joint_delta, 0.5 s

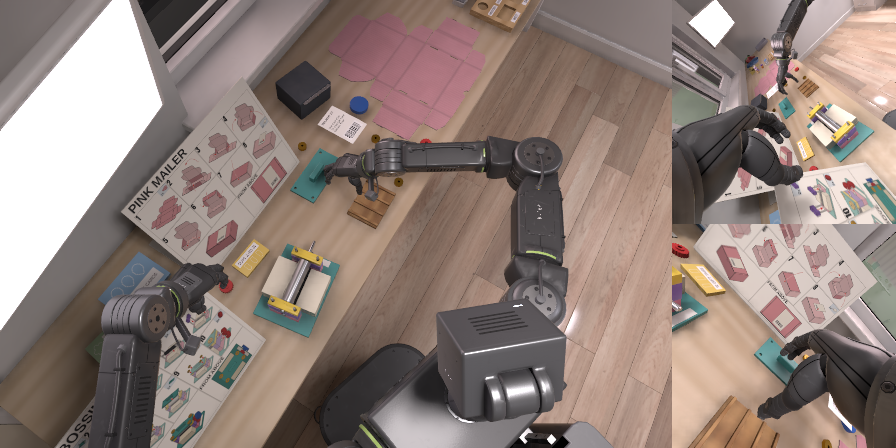R joints 84 57 -93 105 67 -50 31, 556 -203 116, -1 1 -100, 91 42 -1, 71, tips 13 -3 105, 20 79 106, 6 82 105, -9 33 55, -18 32 50. L joints 130 62 -113 106 128 -65 -31, 462 206 325, 0 1 -100, -35 94 1, 40, tips 12 -13 104, 20 -66 105, 6 -66 105, -8 -34 55, -18 -33 50. Torso joints 675. Base. Camera 165 183 1178, 28 -26 -92, -64 -76 2

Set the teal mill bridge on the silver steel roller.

R463316490163566573392472t500514500i500490499m500488500r500500500l501500499 L503500501501501497502499t500501500i500500500m500500500r500500500l500500500 T498 B500500500
